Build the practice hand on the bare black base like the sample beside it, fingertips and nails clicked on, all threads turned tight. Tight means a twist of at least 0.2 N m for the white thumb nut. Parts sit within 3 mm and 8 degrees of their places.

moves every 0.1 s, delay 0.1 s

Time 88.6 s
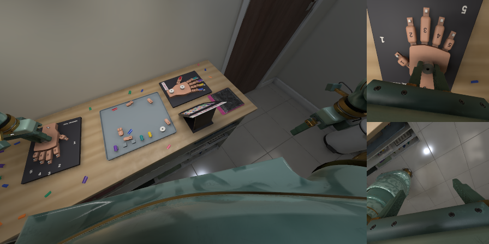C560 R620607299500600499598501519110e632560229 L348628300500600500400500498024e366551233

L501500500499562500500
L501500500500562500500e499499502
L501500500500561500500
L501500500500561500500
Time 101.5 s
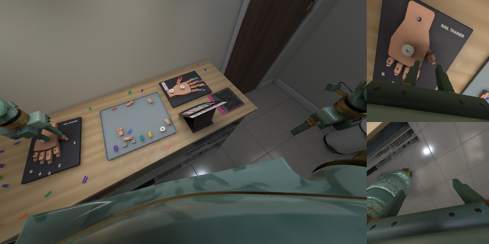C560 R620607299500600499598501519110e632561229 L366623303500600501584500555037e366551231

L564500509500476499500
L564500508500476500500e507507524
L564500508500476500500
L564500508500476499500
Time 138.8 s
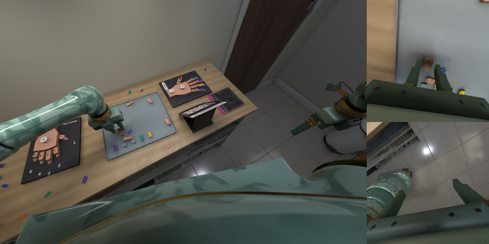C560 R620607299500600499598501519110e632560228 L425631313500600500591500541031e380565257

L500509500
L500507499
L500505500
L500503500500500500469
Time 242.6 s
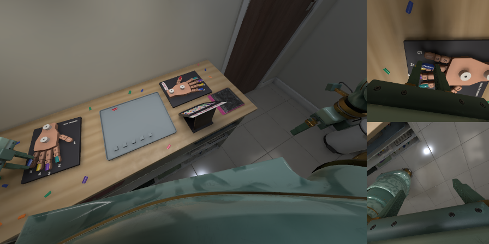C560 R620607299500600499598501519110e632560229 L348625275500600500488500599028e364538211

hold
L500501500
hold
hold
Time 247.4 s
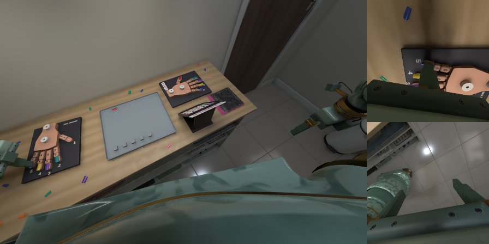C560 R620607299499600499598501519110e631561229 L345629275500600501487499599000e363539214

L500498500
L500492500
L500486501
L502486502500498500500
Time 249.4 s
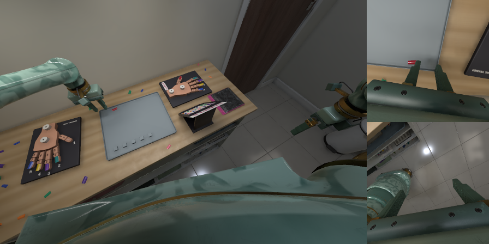C560 R620607299500600499598501519110e632560228 L405624342500600499409500458034e390547277

L509509511501490500500e514503511
L502505504501496500500
L500503501
hold
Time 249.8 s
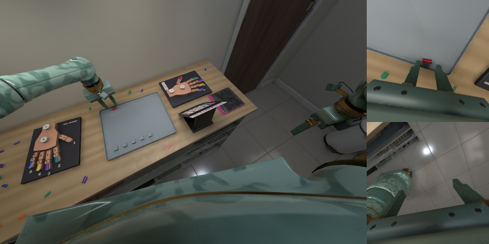C560 R620607299500600499598501519110e632560229 L409628347500600500416500446034e394548280

hold
L500500499
hold
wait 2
L500503500
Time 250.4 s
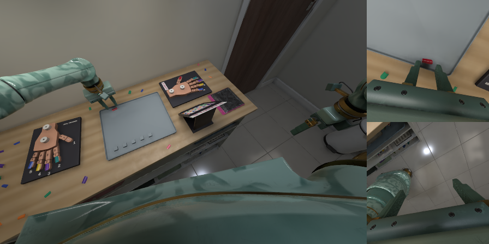C560 R620607299500600499598501519110e632560229 L409628347500600500416500446034e394548280

L500507500500499500500
L501510500
L501510500
L500508500
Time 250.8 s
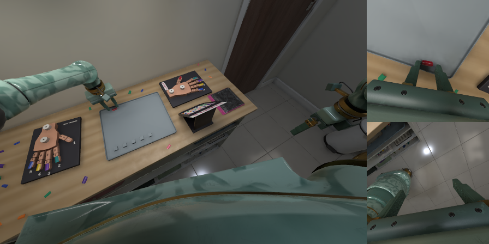C560 R620607299500600499598501519110e632560229 L409632347500600500416500445034e395550281

L500507500
L500506500
L500504500
hold
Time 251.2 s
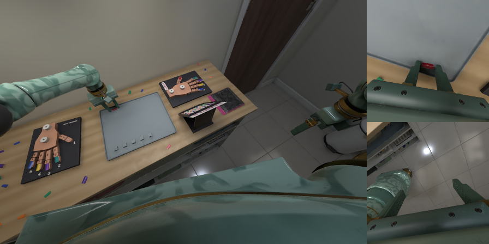C560 R620607299500600499598501519110e632560229 L409635347500600500416500445034e396552281

L500499500500500500497
L500499500500500500496
hold
L500500499500500500497
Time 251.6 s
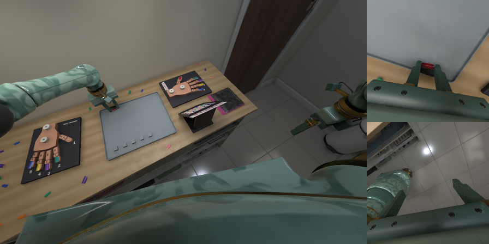C560 R620607299500600499598501519110e632560229 L409635347500600500416500445030e396552281

hold
L500499499500500500497
L500499500
hold
L500498500
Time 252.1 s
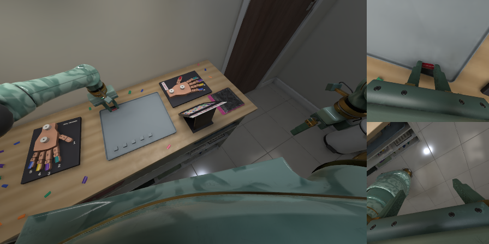C560 R620607299500600499598501519110e632560229 L409635347500600500416500445028e396552281

L500488499
L500478499
L498478498500501500500
L495482494500503500500
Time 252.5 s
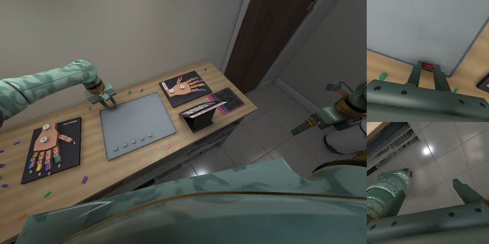C560 R620607299500600499598501519110e632560229 L409628347500600500416500446028e393548280

L488483485500509500500
L480483475500515500500
L471489464500522500500
L464495457499527500500
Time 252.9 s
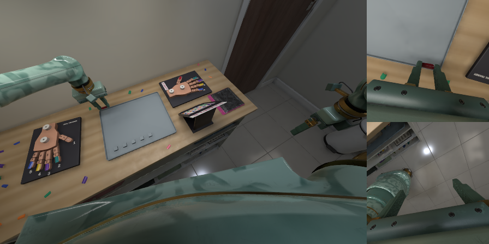C560 R620607299499600499598501519110e632560229 L402622339500600500408500460028e386545274

L461499452499530500500e467495453
L460500451499531500500e471495452
L461500452499530500500e476496451
L462501454499529500500
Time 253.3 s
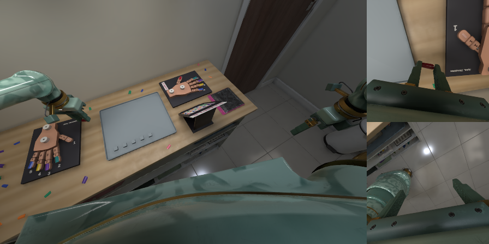C560 R620607299499600499598501519110e632560229 L386622320499600500400499503028e372543255

L468506460499524500500
L475510469499519500500
L484509481499512500500
L492505491500506500500
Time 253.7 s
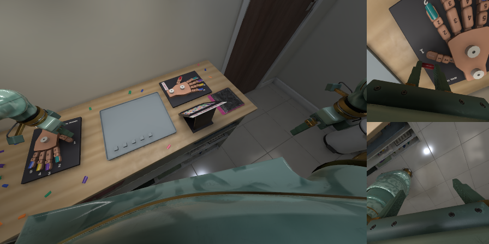C560 R620607299500600499598501519110e632560229 L373625305500600500406500535028e366543238

L497503497500502500500
hold
L500501500
hold
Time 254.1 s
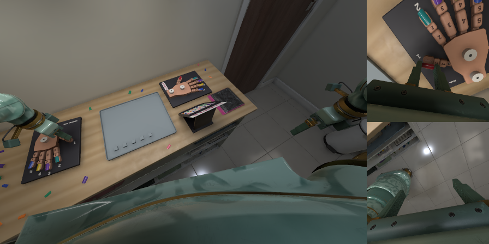C560 R620607299500600499598501519110e632560229 L372626303500600500407500538028e365543236

hold
hold
L501501496500501500500
L501502493
L500503494
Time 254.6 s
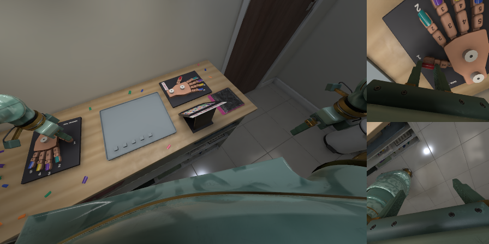C560 R620607299500600499598501519110e632560229 L372626302500600500408500539028e365543236

L500504498
L500504500
L500504500
L500503499
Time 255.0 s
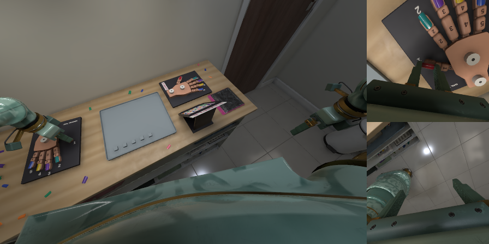C560 R620607299500600499598501519110e632560229 L372628301500600500408500539028e365544235

L500502499
L500501500
hold
hold
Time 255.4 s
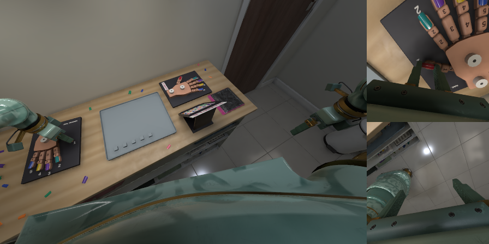C560 R620607299500600499598501519110e632560229 L372629301500600500408500539028e365544235

hold
L499499500
hold
L499500500500500500503
hold
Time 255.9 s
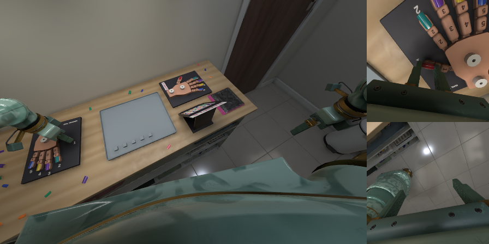C560 R620607299500600499598501519110e632560229 L371629302500600500408500539029e365544235

hold
L500497500
L500495500
hold
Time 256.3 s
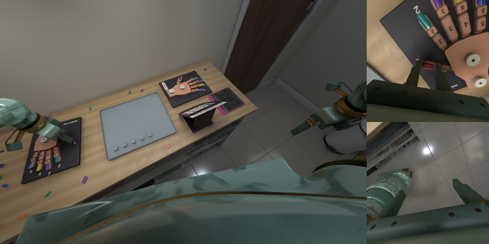C560 R620607299500600499598501519110e632560229 L371628302500600500408500539031e365544235

hold
hold
L500499500500500500469
hold
hold
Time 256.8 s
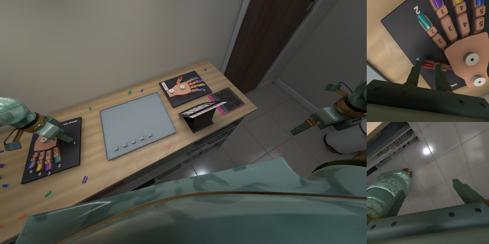C560 R620607299500600499598501519110e632560229 L371628302500600500408500539010e365543235

hold
L500501500
L500502500
L500503500
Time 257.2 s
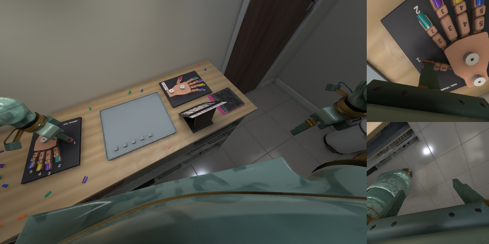C560 R620607299500600499598501519110e632560229 L371628302500600500408500539000e365544235

L500504500
hold
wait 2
L500503499
L500506499
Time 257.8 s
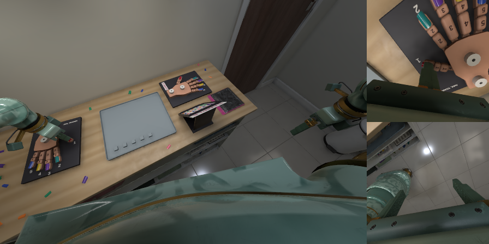C560 R620607299500600499598501519110e632561229 L371629302500600500408500539000e365544236

L500508499
L500510499
L500512500
L500513500
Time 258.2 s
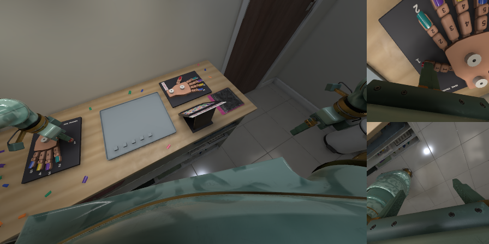C560 R620607299499600499598501519110e631561229 L371629302499600500408499539000e365544236

hold
L500513499
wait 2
L500509499
L500506499
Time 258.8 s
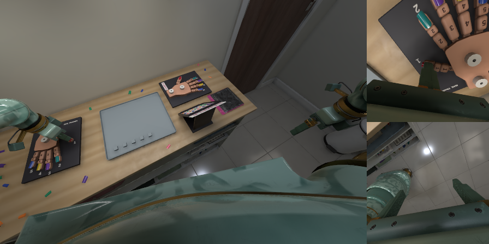C560 R620607299499600499598501519110e631561229 L371629302499600500408499539000e365544237

L500503499
L500501499
hold
L500501499
hold
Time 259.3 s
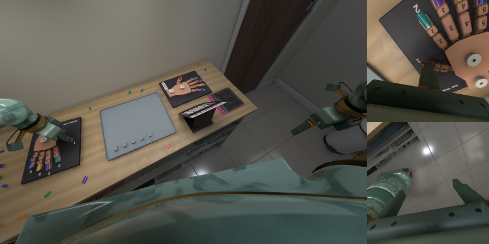C560 R620607299500600499598501519110e632560229 L371629302500600500408500539000e365544236

L499501498
hold
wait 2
L500500499
L500498499
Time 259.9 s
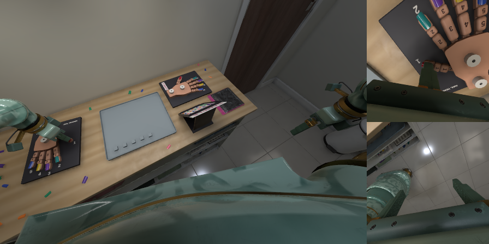C560 R620607299500600499598501519110e632560229 L371629301500600500408500539000e365544235

L500493499
L500487499
L500486497
L499486492500500500540
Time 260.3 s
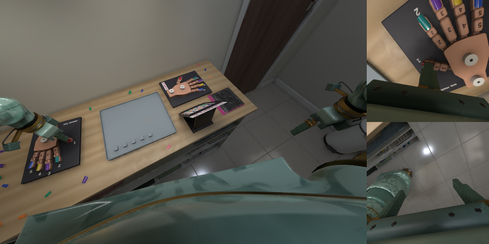C560 R620607299500600499598501519110e632560229 L371626301500600500408500539000e365543233

L496477482500500500540
L494465472500500500540
L493461466500500499540
L494466467500500499540
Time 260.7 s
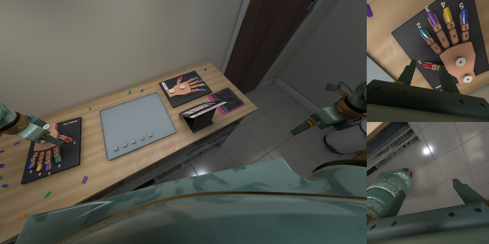C560 R620607299500600499598501519110e632560229 L369614292500600500408499539066e363538220

L495479477500500500520
L497491487499500500500
L499498494
hold
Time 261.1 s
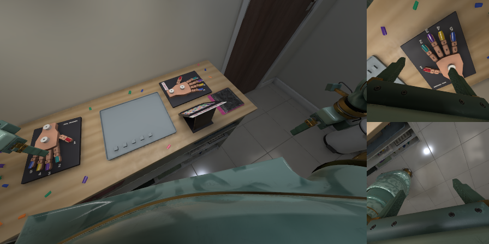C560 R620607299500600499598501519110e632560229 L367607284500600501408500539100e363536213

hold
L500500500
hold
hold
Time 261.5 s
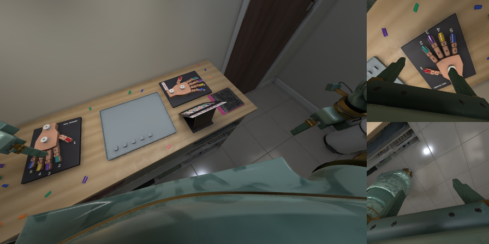C560 R620607299500600499598501519110e632560229 L367607284500600500408500539100e363536213

hold
hold
hold
hold
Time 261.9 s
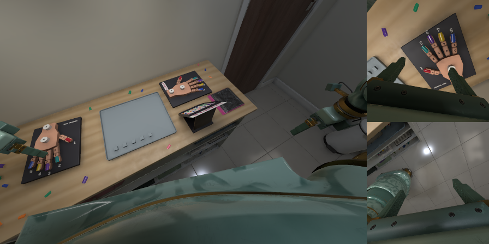C560 R620607299500600499598501519110e632560229 L367607284500600500408500539100e363536213

done
